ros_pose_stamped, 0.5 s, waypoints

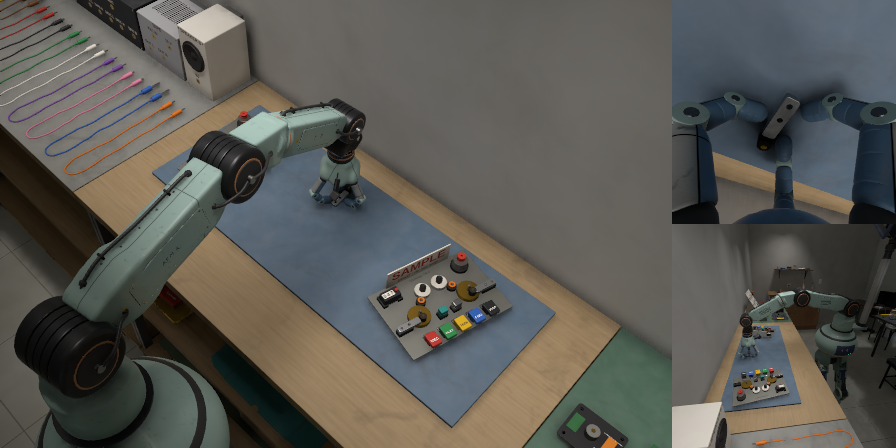R 86 -691 859, 3 -2 -100, 99 10 3, 36, tips 0 -26 132, 22 13 132, -23 13 132. Base. Camera -649 116 2085, 43 -47 -77, -72 -69 2
pose: {position: {x: 0.0856, y: -0.6914, z: 0.8587}, orientation: {x: 0.670, y: 0.742, z: 0.004, w: 0.018}}
gripper: {position: 0.0360}
thumb: {thumb_x: 0.0000, thumb_y: -0.0260, thumb_z: 0.1322}
index: {index_x: 0.0223, index_y: 0.0129, index_z: 0.1324}
middle: {middle_x: -0.0227, middle_y: 0.0130, middle_z: 0.1324}
base: {forward: 0.0000, left: 0.0000, turn_left: 0.000}

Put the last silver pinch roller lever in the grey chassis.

pose: {position: {x: 0.0856, y: -0.6913, z: 0.8580}, orientation: {x: 0.670, y: 0.742, z: 0.004, w: 0.018}}
gripper: {position: 0.0263}
thumb: {thumb_x: 0.0000, thumb_y: -0.0211, thumb_z: 0.1324}
index: {index_x: 0.0180, index_y: 0.0096, index_z: 0.1327}
middle: {middle_x: -0.0187, middle_y: 0.0110, middle_z: 0.1323}
base: {forward: 0.0001, left: 0.0000, turn_left: 0.000}
